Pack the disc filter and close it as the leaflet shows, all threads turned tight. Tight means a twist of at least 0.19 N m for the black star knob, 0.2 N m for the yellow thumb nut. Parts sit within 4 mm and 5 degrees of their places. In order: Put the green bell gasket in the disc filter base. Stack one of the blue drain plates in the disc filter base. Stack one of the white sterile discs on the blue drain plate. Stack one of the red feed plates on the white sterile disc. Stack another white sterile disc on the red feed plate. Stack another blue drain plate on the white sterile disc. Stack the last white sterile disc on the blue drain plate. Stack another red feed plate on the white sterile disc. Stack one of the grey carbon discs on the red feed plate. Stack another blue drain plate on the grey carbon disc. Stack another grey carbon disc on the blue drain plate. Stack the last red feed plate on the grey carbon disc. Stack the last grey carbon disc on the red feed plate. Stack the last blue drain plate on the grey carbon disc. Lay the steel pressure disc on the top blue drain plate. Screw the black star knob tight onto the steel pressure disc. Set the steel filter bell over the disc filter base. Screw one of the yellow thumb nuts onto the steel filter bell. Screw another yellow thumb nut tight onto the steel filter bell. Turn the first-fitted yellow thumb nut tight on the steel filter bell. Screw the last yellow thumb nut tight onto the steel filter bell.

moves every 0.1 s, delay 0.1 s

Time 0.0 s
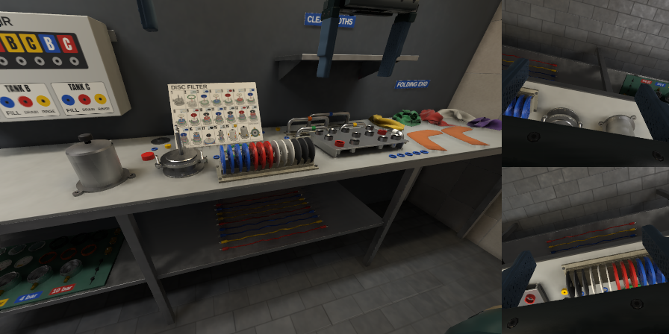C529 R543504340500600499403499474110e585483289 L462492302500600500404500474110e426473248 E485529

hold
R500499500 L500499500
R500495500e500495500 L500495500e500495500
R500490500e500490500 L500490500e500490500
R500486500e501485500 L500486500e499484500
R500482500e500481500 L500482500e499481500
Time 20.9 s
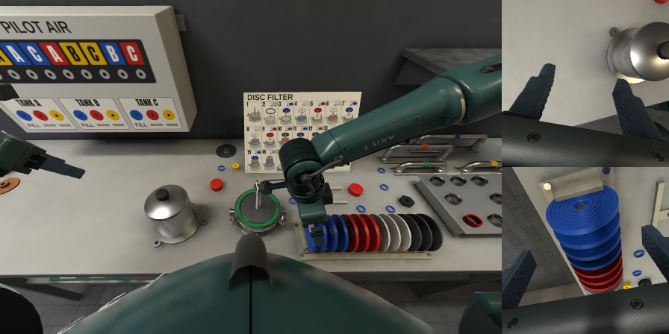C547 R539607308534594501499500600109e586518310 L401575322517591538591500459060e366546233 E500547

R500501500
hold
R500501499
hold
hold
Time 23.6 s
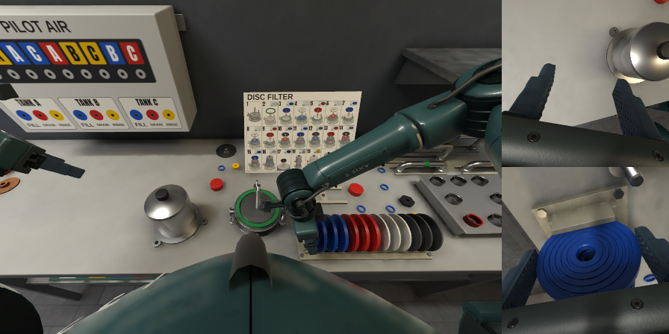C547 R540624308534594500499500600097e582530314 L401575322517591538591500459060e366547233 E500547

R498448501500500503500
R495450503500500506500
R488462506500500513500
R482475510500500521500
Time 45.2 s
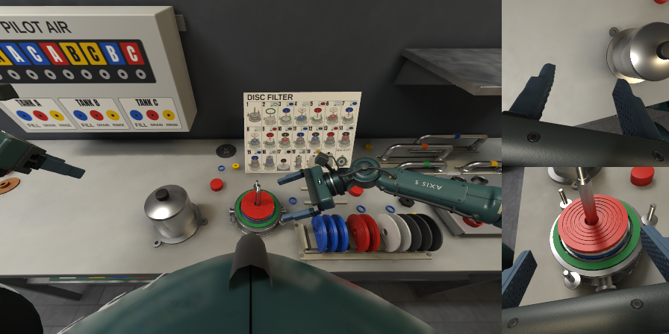C547 R523611326417555499498499600108e621562279 L401575322517591538591500459060e366546233 E500547

R556497486500501468500
R556498486499500468500
R557497486499500468500
R558497486499500468500
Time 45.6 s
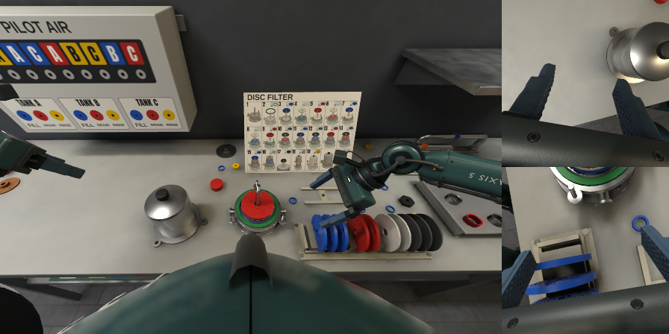C547 R547610321450587500499500600108e629547272 L401575322518591538591500459060e366546233 E500547

R557497486500500468500
R558497486500500467500
R559497486499500467500
R558497486499500468500
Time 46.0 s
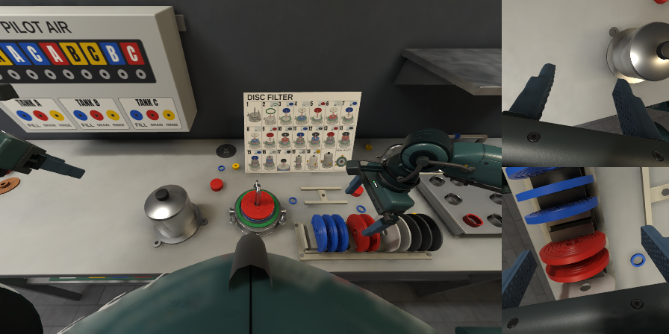C547 R571609315494600501499499600108e631543266 L401575322517591538591500459060e366546233 E500547

R553496487499500471500e502494496
R540497490499500478500e501496497
R526498494499500484500
R512500496
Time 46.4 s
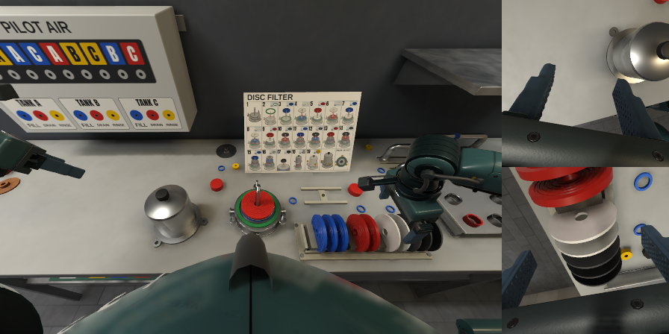C547 R591607311530595501499499600108e632541263 L401575322517591538591500459060e366546233 E500547

R504500499500499497500
hold
hold
R500507500
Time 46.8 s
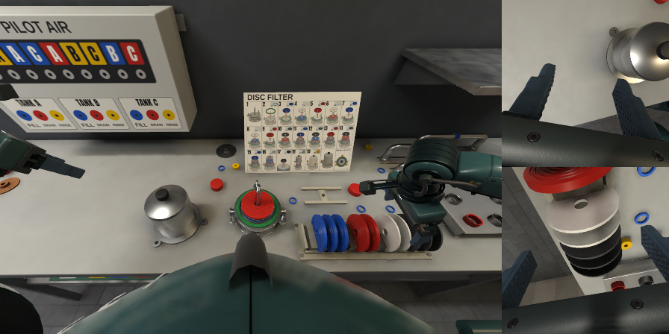C547 R593607310534594501498500600108e632541263 L401575322517591538591500459060e366546233 E500547

R500515500
R500527501
R500537500
R500538500
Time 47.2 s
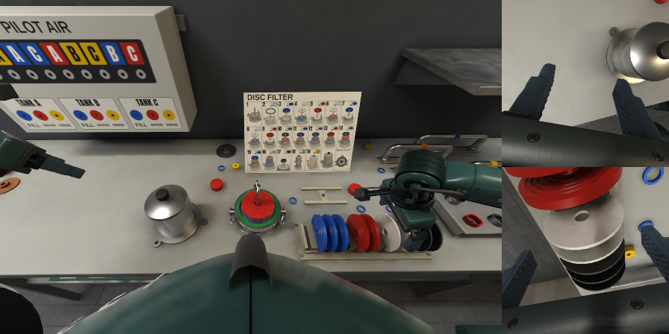C547 R593616310534594501498500600108e632543265 L401575322517591538591500459060e366546233 E500547

R499532500
R499522500
R500513500500500500460
R500505500500500500460
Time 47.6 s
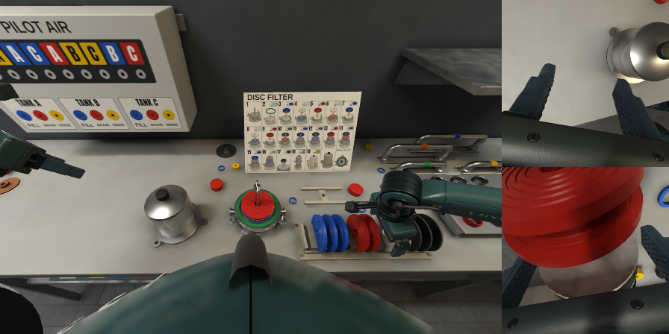C547 R593628310534594501498500600108e630547268 L401575322517591538591500459060e366546233 E500547

R500502500500500500460
R500500500500500500490
R500500500500500500490
R500500500500500500490
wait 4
R500492500
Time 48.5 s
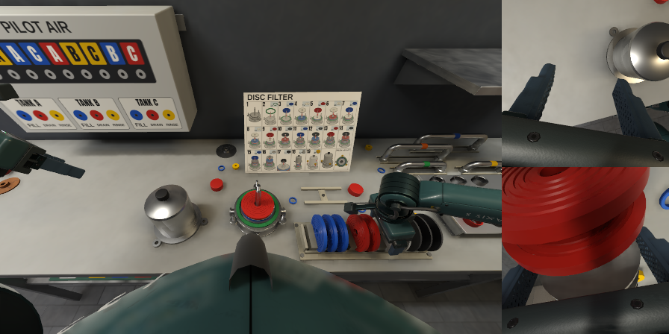C547 R593628310535594501498500600097e630547269 L401575322517591538591500459060e366546233 E500547

R500482500
R500466500
R499453500500500501500
R494448501500500503500
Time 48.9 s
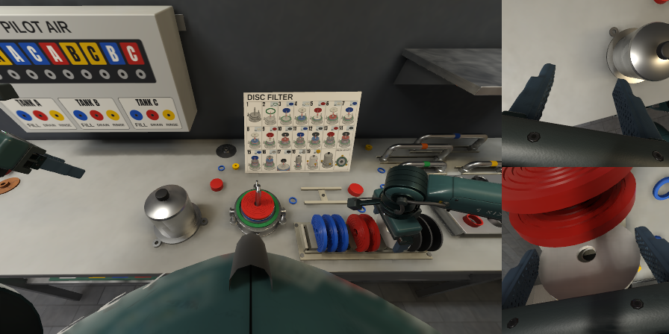C547 R593621310534594501498500600097e631545266 L401575322517591538591500459060e366546233 E500547

R486452502500500506500
R472462506499500514500
R457473510499500521500e498490508 Le500501500
R447482513500500526500
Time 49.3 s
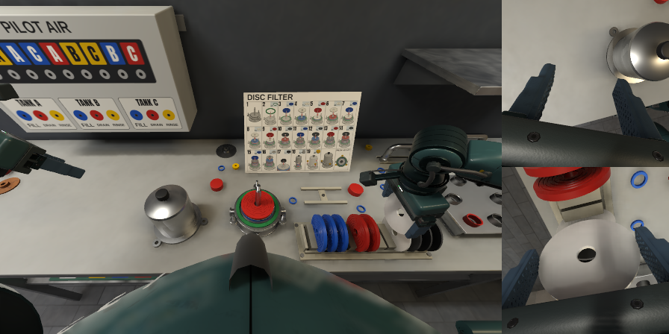C547 R587601311524597501498500600097e632540264 L401575322517591538591500459060e366546233 E500547

R443486514500500528500
R441488513500500530500
R440490513500500530500
R442492514501500530500
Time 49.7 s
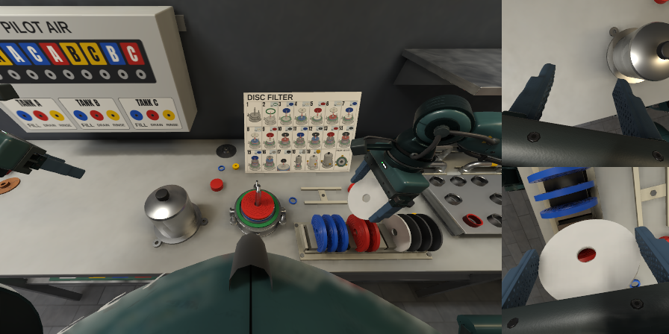C547 R563594316485599500498500600097e630539269 L401576322517591538591500459060e366547233 E500547

R442495514501500530500
R441498514500500530500e493510515
R441500514500500530500
R442503514500500530500
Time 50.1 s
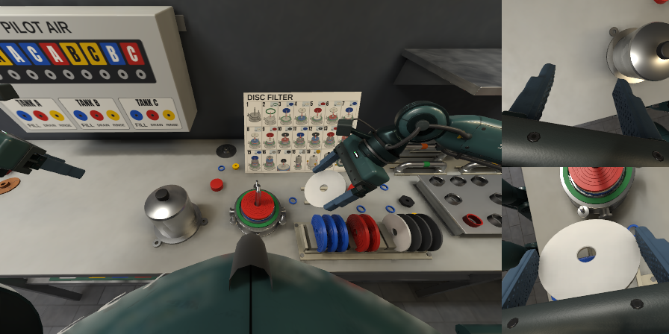C547 R538591321445583499498500600097e627543275 L401575322517591538591500459060e366547233 E500547

R442506513501500530500
R445509512501500529500
R450510512500500526500
R463508509500501519500
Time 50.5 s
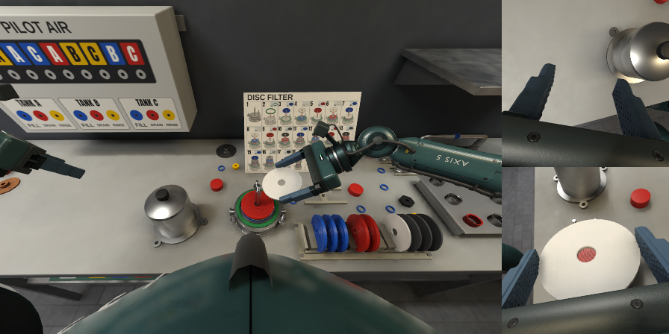C547 R514592326415553498498500600097e621554283 L401575322517591538591500459060e366547233 E500547

R476506505500501513500
R489504502
R497502501500500502500
hold
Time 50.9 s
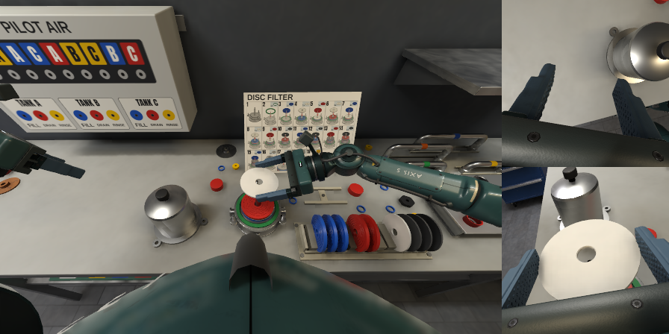C547 R502594329406534499498500600097e615566286 L401575322517591538591500459060e366547233 E500547

hold
hold
hold
R500501499
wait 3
R500505500
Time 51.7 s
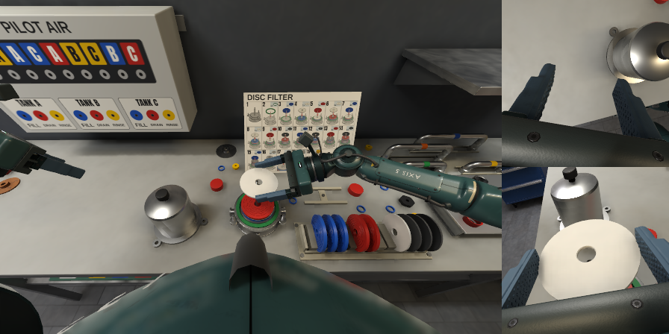C547 R502595329406534498498500600097e615566286 L401575322517591538591500459060e366547233 E500547

R500511500
R500521500
R500531500
R500541500
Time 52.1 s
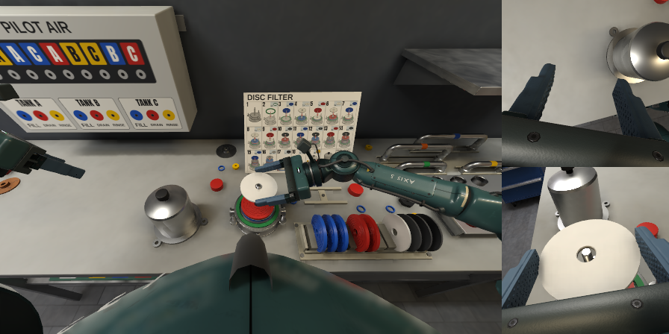C547 R502599329406534498498500600097e614568285 L401575322517591538591500459060e366547233 E500547

R501543500e491520496
R500536500e492515497 Le500497498
R500524500500500499511
R500511500
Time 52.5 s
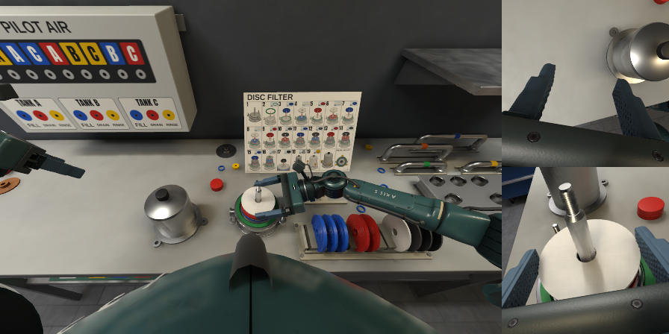C547 R502616329406534498498500600097e610577284 L401575322517591539591500459060e366546233 E500547

hold
hold
R500500500
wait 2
R508492500
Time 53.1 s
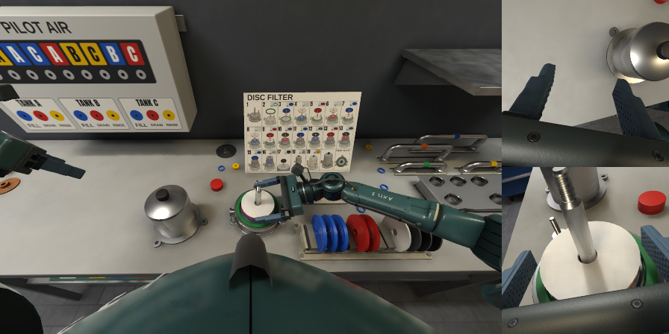C547 R502619329406535498498500600108e609578284 L401576322517591538591500459060e366546233 E500547

R517484500500500499500
R526479498501500494500
R529480494500500487500
R527485490500500479500
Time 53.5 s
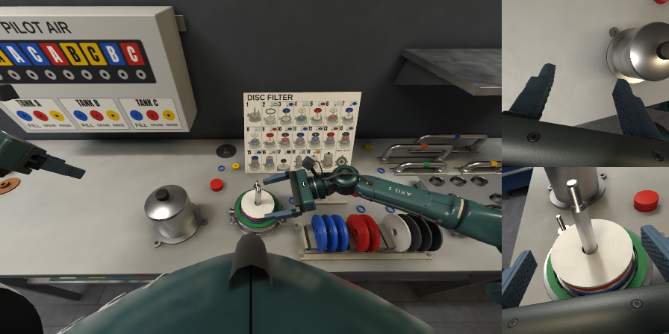C547 R510613328408540499498499600108e614572282 L401576322517591538591500459060e366546233 E500547

R525492487500500473500
R523497486500500470500
R524498486499501469500
R524499486499501468500
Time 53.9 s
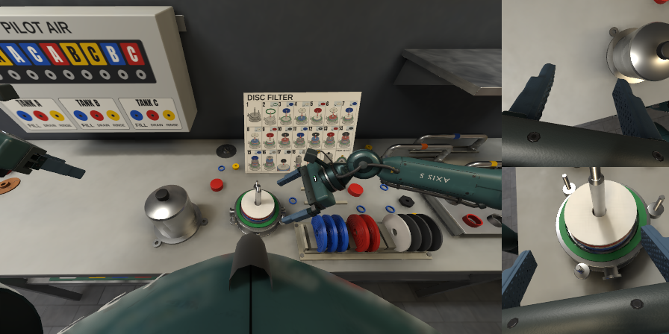C547 R521609323431573499498499600108e621554283 L401576322517591538591500459060e366546233 E500547

R524499486500500468500
R524498486500500468500
R524498486499501468500e484482523
R524498486499501468500e478480527
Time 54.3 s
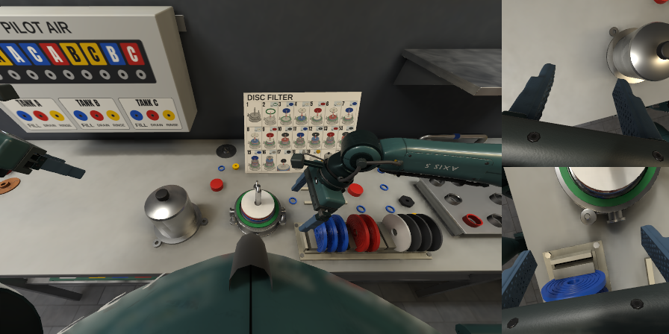C547 R532609317471596500498500600108e618545289 L401576322517591538591500459060e366546233 E500547

R524498485500500469500
R524498485500500469500
R522498486499500471500
R516498489499500478500
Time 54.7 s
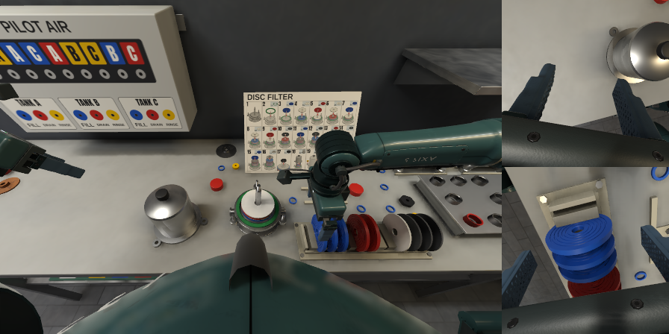C547 R541608312511599501499499600108e608538300 L401575322517591538591500459060e366546233 E500547

R510499493499500486500
R505500496500500493500
R502500499
hold
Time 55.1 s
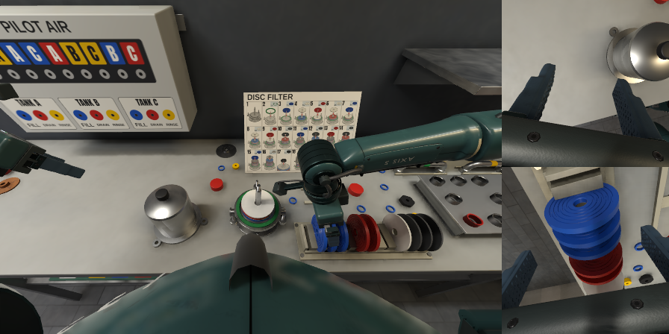C547 R547607309535594501499499600108e601536305 L401575322517591538591500459060e366546233 E500547

hold
hold
R500507500
R500516500
R499528500
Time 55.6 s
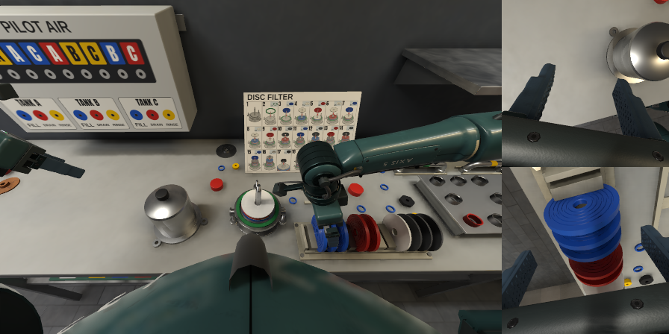C547 R547609309534594501499499600108e601537305 L401575322517591538591500459060e366546233 E500547

R499536500
R500537500
R500532500
R500522500
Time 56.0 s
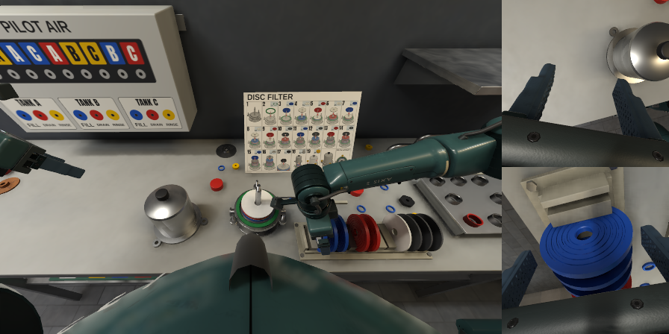C547 R547623309535594501499500600108e598544306 L401575322517591538591500459060e366546233 E500547

R500513500500500500460
R500505500500500500460
R500501500500500500460
R500500500500500500490
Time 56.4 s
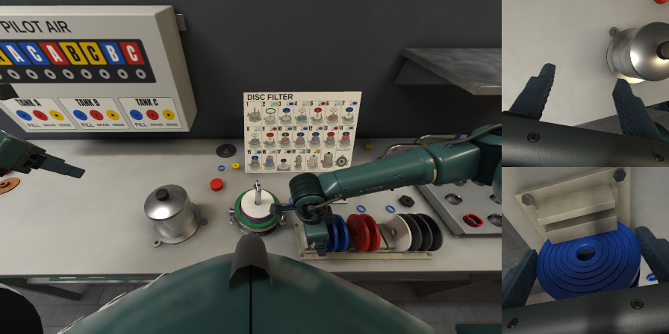C547 R546628309535594501499500600098e597548307 L401575322517591538591500459060e366546233 E500547

R500500500500500500490
R500500500500500500490
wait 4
R500492500
R500482500e503487500
R499465500e506479499
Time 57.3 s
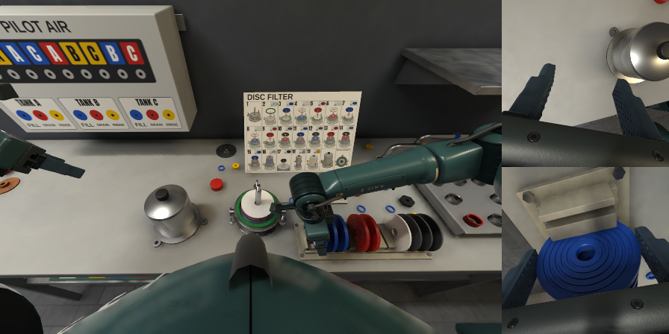C547 R546627308535594501499500600097e598548307 L401575322517591538591500459060e366546233 E500547

R499453500500500501500e508472497
R497447501500500503500
R493451503499500506500
R486463506499500513500
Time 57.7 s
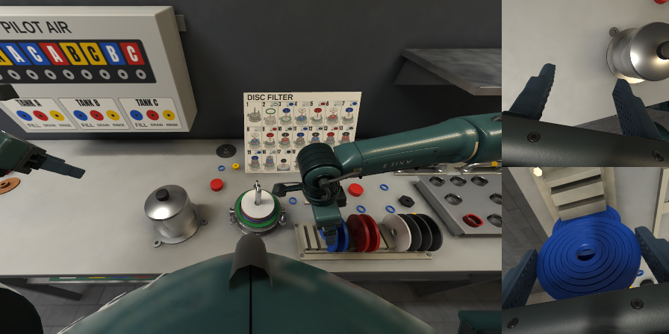C547 R546609309532595501499499600097e601537305 L401575322517591538591500459060e366546233 E500547

R479474510500500521500
R475482512500500526500
R473486514500500528500
R472489514500499529500
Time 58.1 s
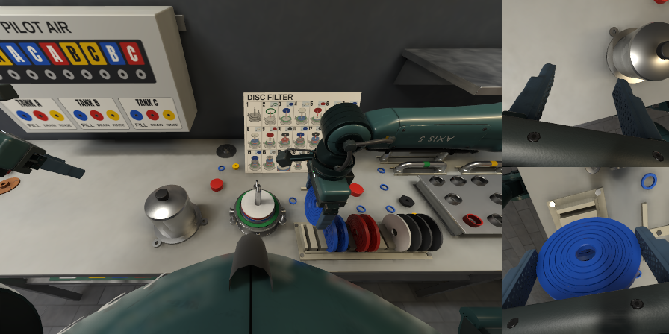C547 R536596313500600500499500600097e608534299 L401575322517591538591500459060e366546233 E500547

R472490514501500529500
R472492514500500530500
R472494513500500529500
R472497514500500529500e509518488
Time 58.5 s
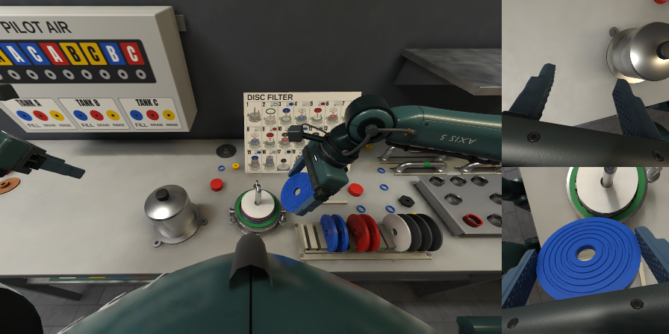C547 R524592319458591499498500600097e616540292 L401575322517591538591500459060e366546233 E500547

R473500514500500529500e506519490
R473503513500500530500e503527491
R473505513500499529500
R474508512500499528500
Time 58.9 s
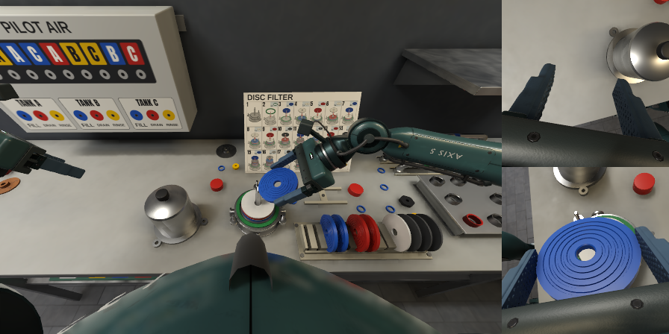C547 R512592324424565498498500600097e619549288 L401575322517591538591500459060e366546233 E500547

R476509511500500526500
R482508509501501519500
R489505506501501512500
R495502502500500506500
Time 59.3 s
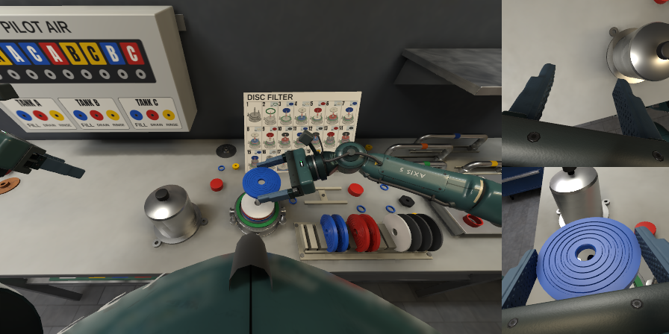C547 R503595329407537499499500600097e615565286 L401575322517591538591500459060e366546233 E500547

hold
hold
hold
hold
R500504500
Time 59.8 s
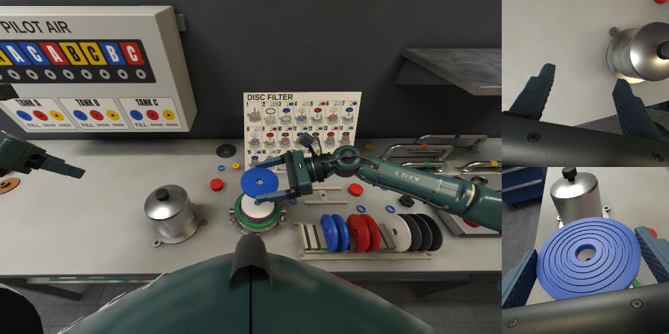C547 R503595329406534499499500600097e614568285 L401575322517591538591500459060e366546233 E500547

R499509500
R499519500
R499529500
R500539500
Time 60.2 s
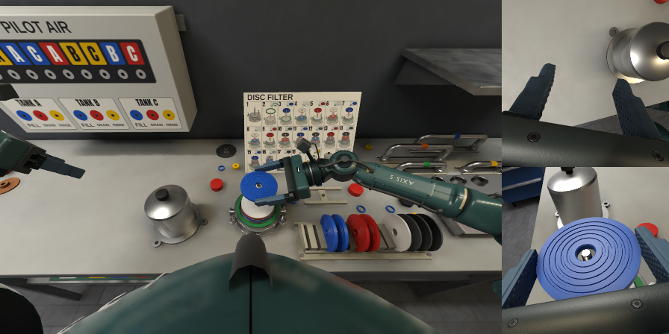C547 R502601329406534498498500600097e614570285 L401575322517591538591500459060e366546233 E500547

R500543500
R500535499
R500522499500500499511
R501511500
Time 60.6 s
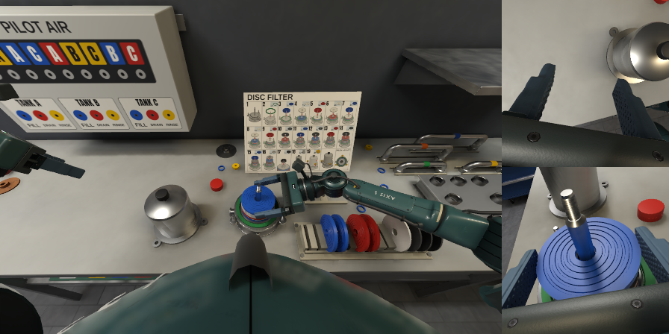C547 R502616329406534499499500600097e610578283 L401575322517591538591500459060e366546233 E500547

hold
hold
hold
hold
R508492500
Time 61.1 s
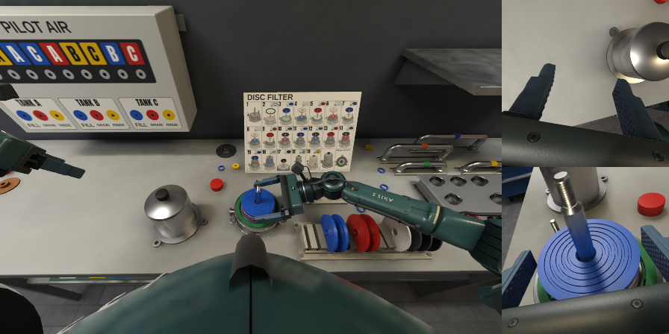C547 R502618329406535499498500600108e609579282 L401575322517591538591500459060e366546233 E500547

R518484500500500499500
R533479498501500494500
R545479494500500487500e530460489
R553486490500500479500e531451487
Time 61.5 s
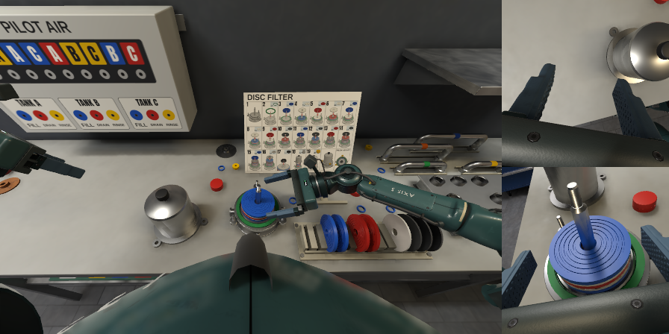C547 R512611328409540499499499600108e615574280 L401575322517591538591500459060e366546233 E500547

R558494488500500473500
R560498486500500470500
R561499486499500468500
R561500486499500468500
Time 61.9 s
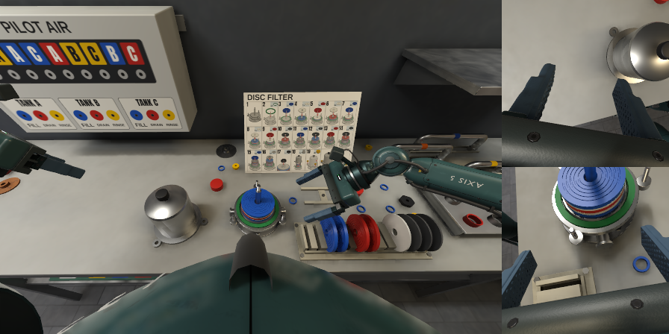C547 R537609323431572500499499600108e627555273 L401575322517591538591500459060e366546233 E500547

R562499486500500467500
R562499485500500467500
R563499485499500467500
R564499486499500468500
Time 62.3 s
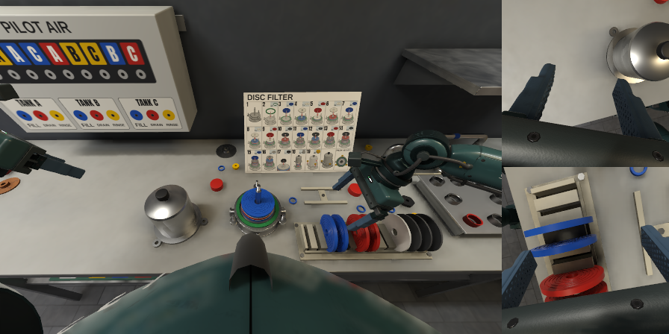C547 R563608318471596500498499600108e631546265 L401575322517591538591500459060e366546233 E500547

R563499486499500468500
R562499486500500468500
R557499487500500471500
R543499490499500477500
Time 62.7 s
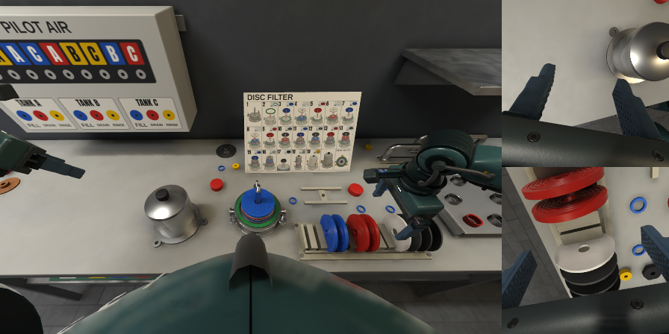C547 R589608312516599501498499600108e633543260 L401575322517591538591500459060e366546233 E500547

R527499493499500485500
R513500497499500492500
hold
hold
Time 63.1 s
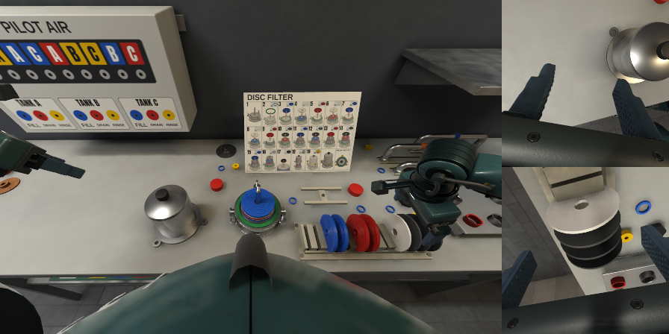C547 R600607310534594500499500600108e634543257 L401575322517591538591500459060e366546233 E500547

hold
R500507500
R500516500
R500528500
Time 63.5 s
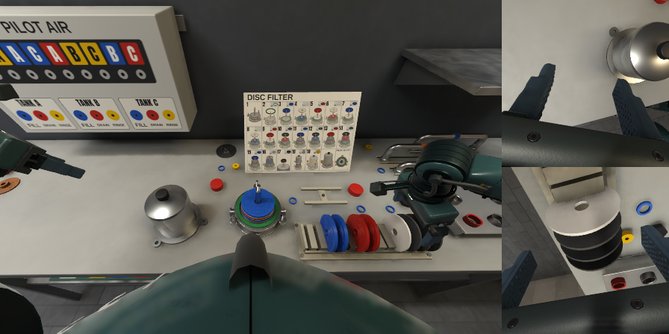C547 R600609310535594500499500600108e634544258 L401575322517591538591500459060e366546233 E500547

R500537500e498506508
R500537500
R500532501
R500522500
